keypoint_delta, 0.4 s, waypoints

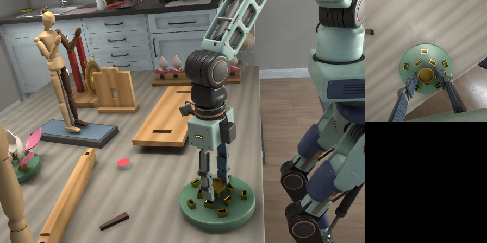R 25 498 641, 0 100 1, 57 -1 82, 56. Base. Camera 564, -5 46 89, 99 10 0

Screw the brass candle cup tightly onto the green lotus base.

R499501501569499489435500510
